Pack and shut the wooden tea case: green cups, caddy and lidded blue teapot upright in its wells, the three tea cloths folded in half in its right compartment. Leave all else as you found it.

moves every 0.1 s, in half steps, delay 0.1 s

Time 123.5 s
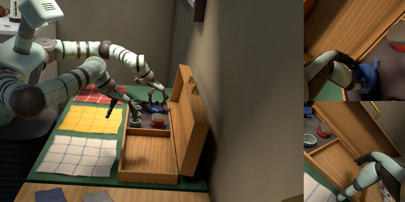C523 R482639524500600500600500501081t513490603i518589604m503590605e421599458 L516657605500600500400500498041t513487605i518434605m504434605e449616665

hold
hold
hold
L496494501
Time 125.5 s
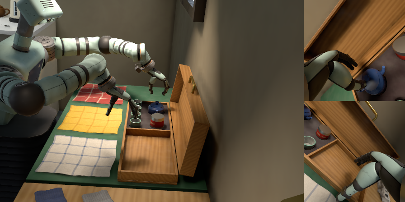C523 R482633524501600500600499501081t513490603i518589604m503590605e420594458 L516642605500600500400500498041t513487605i518434605m504434605e447607664

R494442503e493450509 L494442501500500498500e487460482
R498448502e495454509 L498450500e489464482
R502460502e495460507 L500460502e489468483
R500466500e495464507 L500466502e489472483
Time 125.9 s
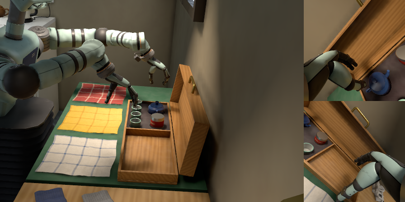C523 R481622524500600500600500501081t513490603i518589604m503590605e418583460 L516631605501600500400501498041t513487605i518434605m504434605e444598662

R500460500e493460507 L498460502e489468482
R498456502e493456507 L496458501e487466482
R496458503e495456509 L496458501500500500500e489466480
R498462500e495458509 L498462502e489470480
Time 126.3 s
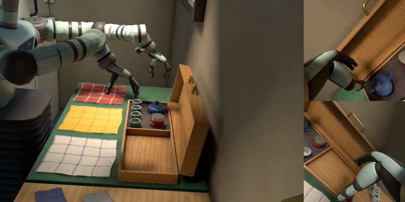C523 R481613524500600500600500501081t513490603i518589604m503590605e416573461 L516622605501600500400501498041t513487605i518434605m504434605e441590658

R502466500e495458509 L500468502e488474478
R502476502e497464509 L500478502500500500500e489480480
R500488502500500500500e501482506 Le495498483
R498498500e503494504 L498500500
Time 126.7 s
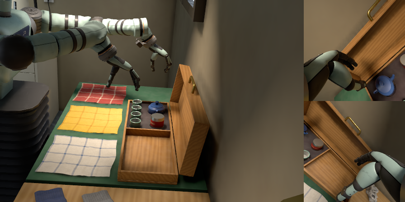C523 R482609524500600500600500501081t513490603i518589604m503590605e415565462 L516617605500600500400500499041t513487605i518434605m504434605e438585655

Re505506503
R500492502500500500500 L500494502500500500500
hold
hold
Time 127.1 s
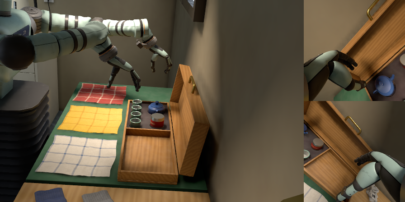C523 R482609524500600500600500501081t513490603i518589604m503590605e415566462 L516618605500600500400500499041t513487605i518434605m504434605e439586655

B499505500
B497515500
B495528500
B494541500
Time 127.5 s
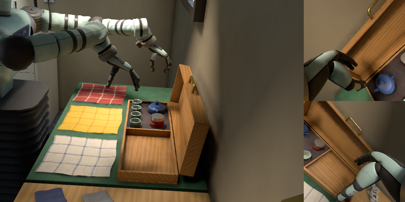C523 R481609529500600501600500501081t513490603i518589604m503590605e414566469 L515618609500600501400500499041t513487605i518434605m504434605e437586662

R495492517 B492550500
B490556501
B490559501
B491557500
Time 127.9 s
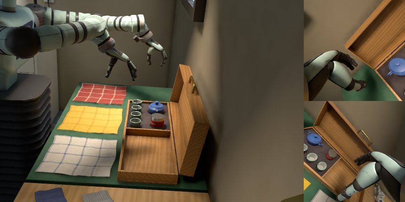C523 R476609556500600500600500501081t513490603i518589604m503590605e410566493 L510618636500600500400500498041t513487605i518434605m504434605e433586686

B492552500
B493545500
B494535500
B496522501
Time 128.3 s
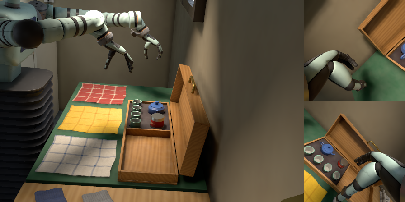C523 R473609576500600499600500501081t513490603i518589604m503590605e406566513 L507618657500600500400500498041t513487605i518434605m504434605e429586706

B498509501
hold
hold
hold
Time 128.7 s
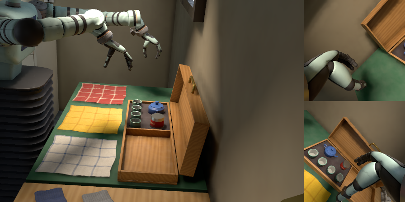C523 R472609577500600500600500501081t513490603i518589604m503590605e405566516 L507618657500600501400500498041t513487605i518434605m504434605e429586708

hold
hold
hold
hold
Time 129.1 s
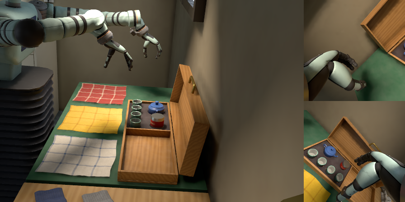C523 R472609578500600500600500502081t513490603i518589604m503590605e406566516 L506618659500600500400500498041t513487605i518434605m504434605e429586709

hold
L490500504t500503500i499498500m500497500
L481504509
L468510517
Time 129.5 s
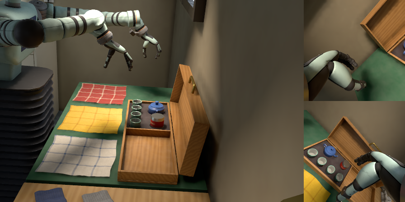C523 R472609577500600500600500502081t513490603i518589604m503590605e405566516 L505619659500600500400500498044t513489605i518433605m504432605e428587711

L455516525i500499500
L444522531
L437524534
L435526535
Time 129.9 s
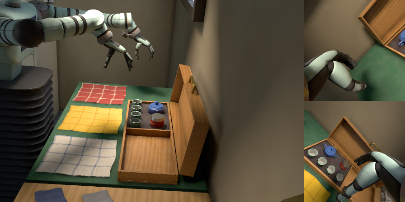C523 R472609578500600500600500502081t513490603i518589604m503590605e405566516 L493624665501600500400501498046t513490605i517432605m504431605e423590723

L437526534500502502500
L436526532
L434526533
L435526535
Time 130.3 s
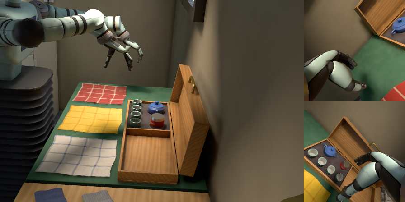C523 R472609578500600500600500502081t513490603i518589604m503590605e405566516 L479630672501600500400501499046t513490605i518432605m504431605e415593735

L437526534
L437526534
L435526535
L435526535
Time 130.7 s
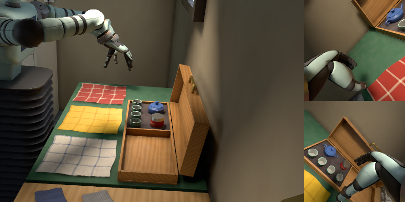C523 R472609578500600500600500502081t513490603i518589604m503590605e406566516 L465637680501600500400501499046t513490605i518432605m504431605e405595745

L436526532500502500500
L436526532
L438526532
L444522529500500502500
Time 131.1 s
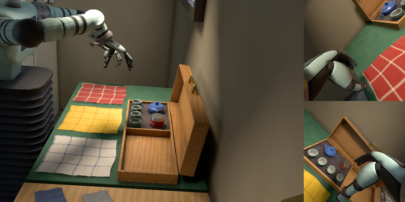C523 R472609578500600500600500502081t513490603i518589604m503590605e406566516 L451643687501600500400501500046t513490605i518432605m504431605e394594754

L452518526
L466514518
L479508509
L488502504
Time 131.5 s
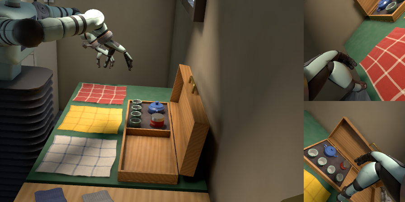C523 R472609578500600500600500501081t513490603i518589604m503590605e406566516 L444647691500600500400500500046t513490605i518432605m504431605e387593758

hold
hold
hold
hold
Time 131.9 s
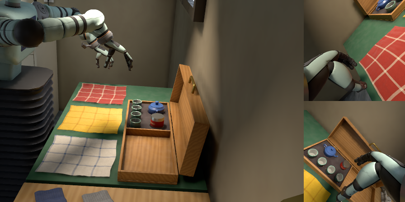C523 R472609578500600500600500502081t513490603i518589604m503590605e406566516 L443647691500600500400500500046t513490605i518432605m504431605e387593758

R496498503
R495502509506500501500
R492506524515500506500
R488512538524502508500e509506507
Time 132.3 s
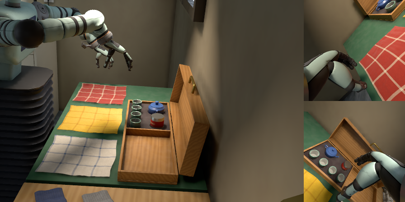C523 R471610581498600505600502502081t513490603i518589604m503590605e406567516 L443647691500600500400500500046t513490605i518432605m504431605e387593758

R483518555534504513500e511510508
R475520573546506519500e513518508
R469518586555510526500e516524510
R463512597564516534500e518532511
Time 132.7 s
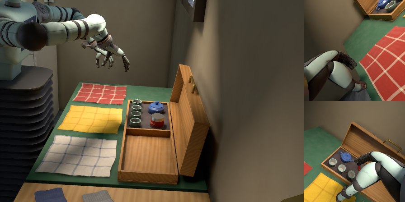C523 R466614597485591538599517499081t513490603i518589604m503590605e409570518 L443647691500600500400500500046t513490605i518432605m504431605e387593758

R456502606574522545500e518536511
R453490611582526556500e518540513
R457474610590532569500e519544517
R466458603594540582500e517550518 L498496500
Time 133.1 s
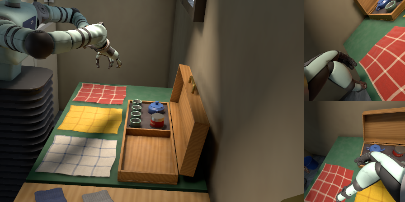C523 R456611623468542585583556503081t513490603i518589604m503590605e413578521 L443647691500600500400500500046t513490605i518432605m504431605e387593758

R480446588595546598500e515556518
R499442569597550612500e513562520
R523448545599552624500e509566521
R546466521598554634500
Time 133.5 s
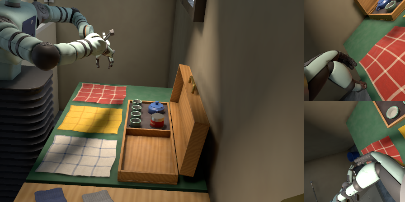C523 R458597639506459591522589539081t513490603i518589604m503590605e416590525 L443647691500600500400500500046t513490605i518432605m504431605e387593758

R563496500598554644500
R568532483597556651500e498578527
R562568472595556651500e498568527
R546598470591558650500e497564531
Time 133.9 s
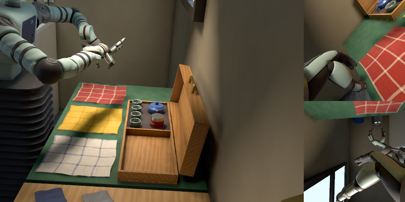C523 R475604635588469535474530592081t513490603i518589604m503590605e416605530 L443647691500600500400500500046t513490605i518432605m504431605e387593758

R524614476586560642500e497556535
R498616486580560631500e502542538
R476604500569560616500e509530541
R459586511559558602500e516518546
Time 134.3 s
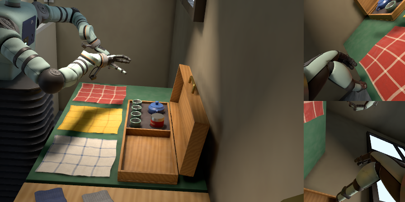C523 R476632631583556500524465590081t513490603i518589604m503590605e416615538 L443647691500600500400500500046t513490605i518432605m504431605e387593758

R448566518551556589500e522508547
R445548523541556577500e524500549
R445534521531554564500e524492551
R444522519523552553500e524486547
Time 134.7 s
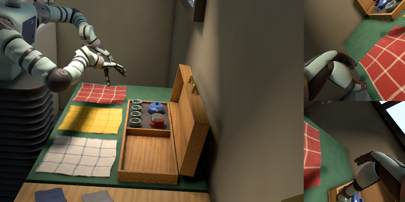C523 R463645636536593498578471556081t513490603i518589604m503590605e420616549 L443647691500600500400500500046t513490605i518432605m504431605e387593758

R446514517517548542500e521488545
R452506514511542533500e519488544
R457500509506538527500e517486540
R462498506503534520500e514486536
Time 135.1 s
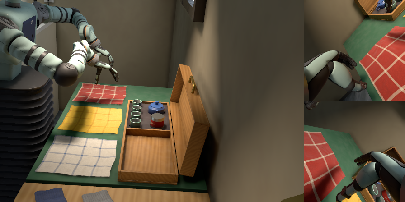C523 R451648639509600500596491525081t513490603i518589604m503590605e425613558 L443647692500600500400500500046t513490605i518432605m504431605e387593758

R466496505502530514500e511488533
R472494504502526510500e509490529
R478492503501520506500e508490523
R482494503501514504500
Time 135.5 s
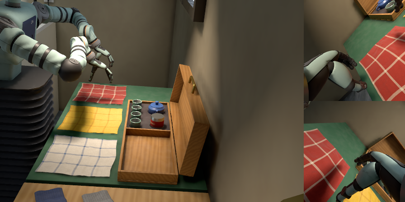C523 R445648640501600501600499505081t513490603i518589604m503590605e427611564 L443647692500600500400500500046t513490605i518432605m504431605e387593758

R488494500498510502500
R492494499498506502500
hold
R496496499500502500500
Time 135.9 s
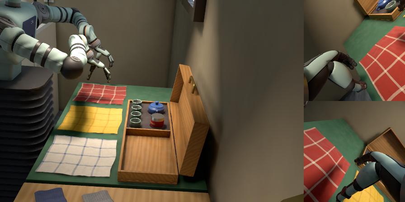C523 R444647641500600500600500500081t513490603i518589604m503590605e427610566 L443647692500600500400500500046t513490605i518432605m504431605e387593758

hold
hold
hold
hold
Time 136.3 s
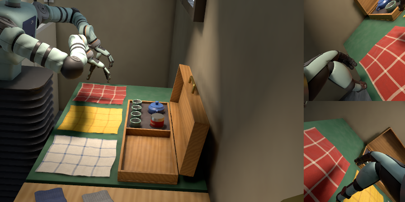C523 R443647641500600500600500499081t513490603i518589604m503590605e427610567 L443647692500600500400500500046t513490605i518432605m504431605e387593758

hold
R497494496
hold
hold
